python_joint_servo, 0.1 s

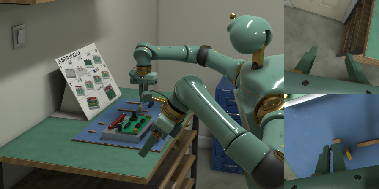R joints 120 67 -95 93 -125 119 -87, 544 -419 89, -1 0 -100, 95 -30 -1, 7. L joints 79 76 -31 126 -132 111 -4, 515 346 184, 53 -11 -84, -21 -98 0, 60. Torso joints 162. Camera 491 1568 702, 3 -96 -29, -100 -3 1
right.servo_j([2.089, 1.166, -1.660, 1.614, -2.181, 2.071, -1.515])
right.gripper.move(0.007)
left.servo_j([1.373, 1.331, -0.548, 2.196, -2.308, 1.932, -0.069])
left.gripper.move(0.060)
torso.move(0.162)

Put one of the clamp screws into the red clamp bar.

right.servo_j([2.093, 1.044, -1.666, 1.556, -2.142, 2.046, -1.735])
right.gripper.move(0.000)
left.servo_j([1.372, 1.331, -0.547, 2.196, -2.306, 1.931, -0.069])
